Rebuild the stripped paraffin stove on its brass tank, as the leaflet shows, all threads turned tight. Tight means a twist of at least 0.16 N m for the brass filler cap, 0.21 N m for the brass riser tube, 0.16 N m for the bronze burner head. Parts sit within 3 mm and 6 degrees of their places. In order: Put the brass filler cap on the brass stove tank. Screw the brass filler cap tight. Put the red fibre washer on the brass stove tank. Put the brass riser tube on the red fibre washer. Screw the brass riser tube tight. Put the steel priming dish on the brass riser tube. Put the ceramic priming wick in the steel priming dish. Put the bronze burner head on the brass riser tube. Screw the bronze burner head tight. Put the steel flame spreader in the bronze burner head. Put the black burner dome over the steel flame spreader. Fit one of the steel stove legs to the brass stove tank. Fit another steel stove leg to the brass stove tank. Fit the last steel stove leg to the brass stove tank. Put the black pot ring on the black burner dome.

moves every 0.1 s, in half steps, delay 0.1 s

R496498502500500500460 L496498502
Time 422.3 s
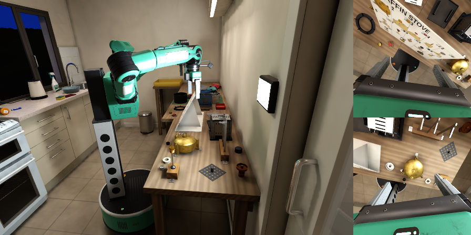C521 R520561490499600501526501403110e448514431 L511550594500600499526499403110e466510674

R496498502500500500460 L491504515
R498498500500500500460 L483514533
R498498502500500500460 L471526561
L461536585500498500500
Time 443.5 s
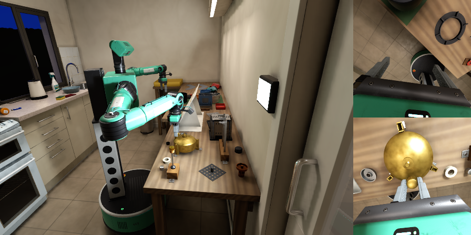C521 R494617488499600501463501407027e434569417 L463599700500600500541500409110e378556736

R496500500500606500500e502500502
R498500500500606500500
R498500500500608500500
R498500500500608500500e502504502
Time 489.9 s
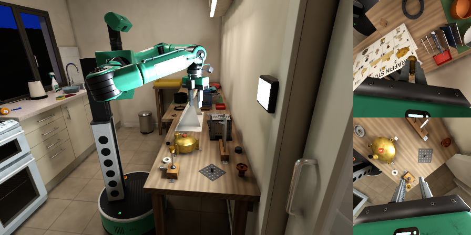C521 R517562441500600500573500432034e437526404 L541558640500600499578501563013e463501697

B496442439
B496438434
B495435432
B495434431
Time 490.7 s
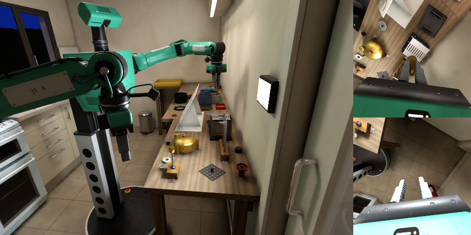C521 R460562347500600501542501409034e373527346 L558557522500600500596500529013e507501607

B497457455
B498466463
B499476473
B500486485
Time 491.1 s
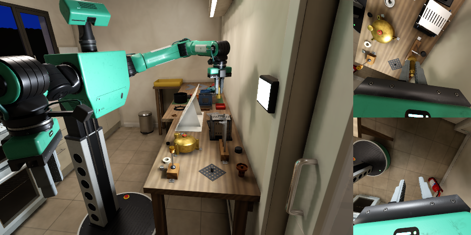C521 R432562322500600501529501404034e342526329 L553557481500600500599500516013e515501567

hold
hold
hold
hold
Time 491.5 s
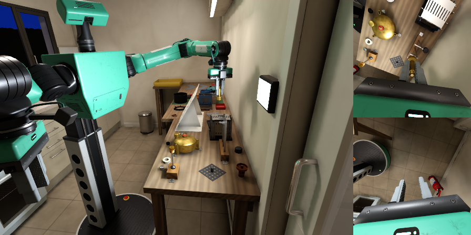C521 R431562321500600500528500404034e340526329 L553558480500600500599500515013e515501565

hold
hold
hold
hold
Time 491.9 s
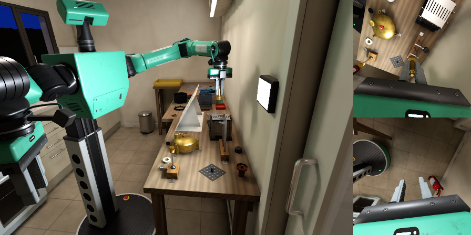C521 R431562320500600500528500404034e340526329 L553557479500600500599500515013e515501564

hold
hold
L480504504500490500500
L461512507500478500500
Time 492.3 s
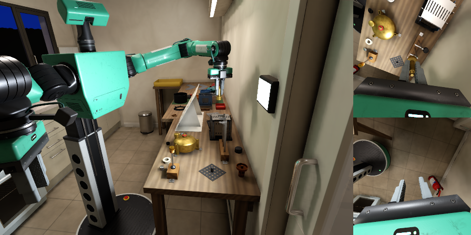C521 R431562321500600500528500404034e340526329 L552558479500600500598500518013e515501565

L450522512500458500500
L445530513500438500500
L444534512500426500500
L444534512500420500500e495500515
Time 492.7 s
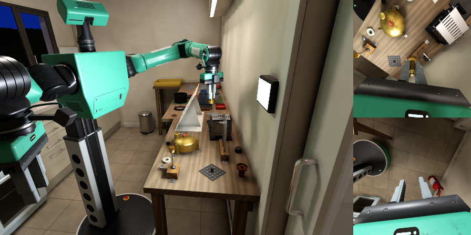C521 R431562321500600500528500404034e340526329 L540564481500600500583500556013e514502570

L442536513500418500500e495498515
L442536513500418500500e496502514
L442536513500418500500e498506510
L441536511500418500500e498506510
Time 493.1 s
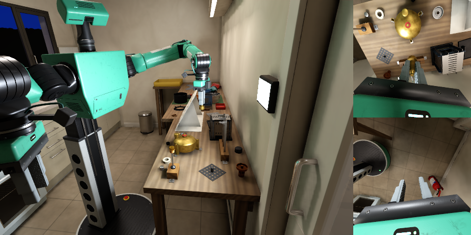C521 R431562321500600500528500404034e340526329 L530572483500600500543500591013e513502573

L441538511499418498500e498506507
L444540512500420500500e500506506
L447546512500426500500
L448550510500434500500
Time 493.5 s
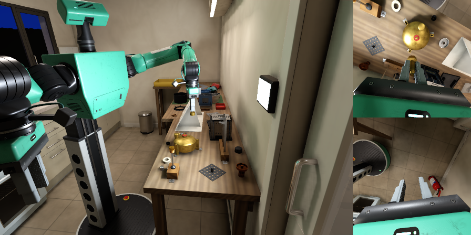C521 R431562321500600500528500404034e340526329 L518581485500600500484500599013e512503575

L454554511500448500500
L463558509498462501500
L471560506498478501500
L481558506500490500500e509526489
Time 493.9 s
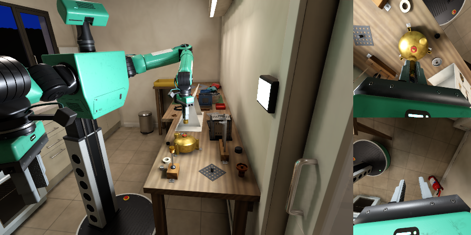C521 R431562321500600500528500404034e340526329 L508595486500600500450500587013e514510574

L488546505e508518488
L494528502
L498512501
hold
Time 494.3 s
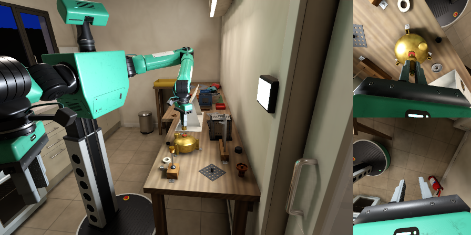C521 R431562321500600500528500404034e340526329 L507602486500600500449500586013e515513572

hold
hold
L500508503499500498500
L501518504
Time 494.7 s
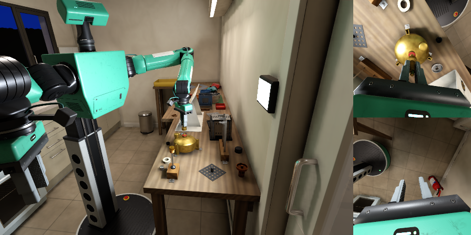C521 R431562321500600500528500404034e340526329 L507603486500600500449500586013e515514572

L501520504
L500514503
L498512501
L498512501
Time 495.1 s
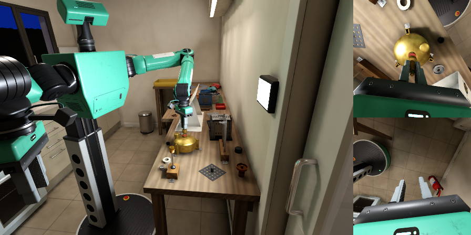C521 R431562321500600500528500404034e340526329 L507607486500600500449500586013e515516571

L498510501
L498508504499506498500
L498506504499532498500
L500500503500564500500e502488493
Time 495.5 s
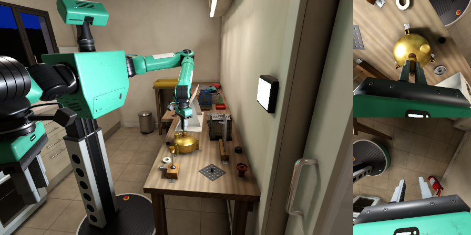C521 R431562320500600500528500404034e340526329 L507609486501600499453501588013e516517571

L500498503502588499500
L500496503500604497500
L501496504502610499500e501488492
L500496503500612500500
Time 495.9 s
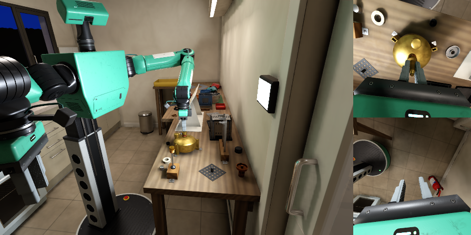C521 R431562321500600500528500404034e340526329 L507609486501600500529500596013e516515570

L500496503499612498500e499490493
L500496503500612497500
L501496504500610497500e501488492
L501496504500610500500
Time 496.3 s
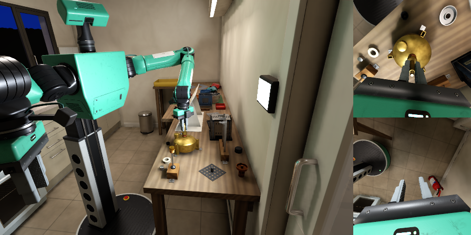C521 R431562321500600500528500404034e340526329 L507610486500600499590500543013e516512569

L500496503502612499500e502488493
L500496503500612497500
L500496503500612497500e501486492
L498496504500612497500
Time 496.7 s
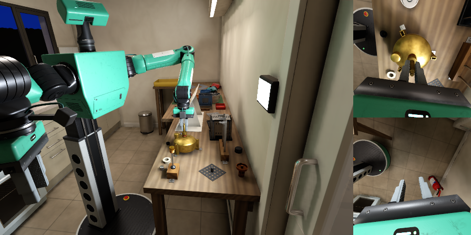C521 R431562321500600500528500404034e340526329 L507610486500600499592500462013e516510568

L498496504500610497500
L498496504500610497500e500490494
L498496504500612497500e500510500
L500496503500612497500
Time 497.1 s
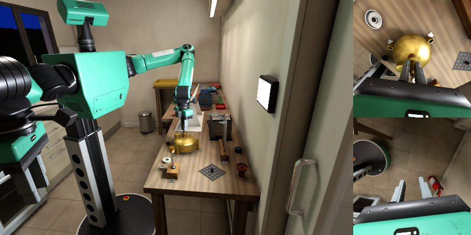C521 R431562320500600500528500404034e340526329 L507610486500600499544499410013e516509567

L498496504499612498500
L498496504499612498500
L498496504499612498500
L498496504499612498500e500490494
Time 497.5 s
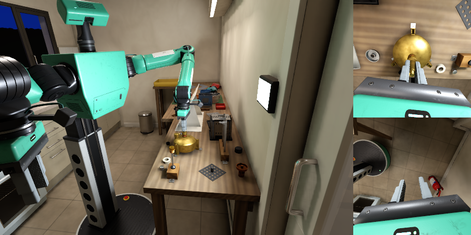C521 R431562320500600500528500404034e340526329 L507610486500600500453499412013e516510568

L498496504502612499500
L498496504502608499500
L500496506500596500500e499490493
L500496506500580500500
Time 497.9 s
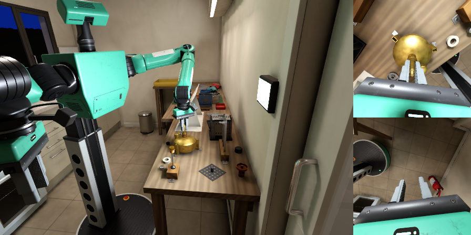C521 R431562321500600500528500404034e340526329 L507610486500600500407500463013e516509567

L500496506499548498500
hold
L500496506500502500500
hold
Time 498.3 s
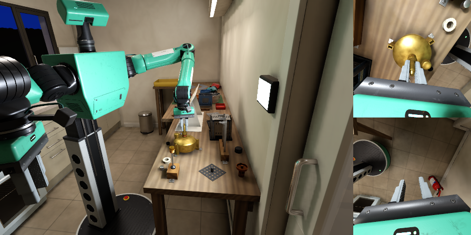C521 R431562320500600500528500404034e340527329 L507610486500600500400500492013e516508566

hold
L500496506500500500522
hold
hold
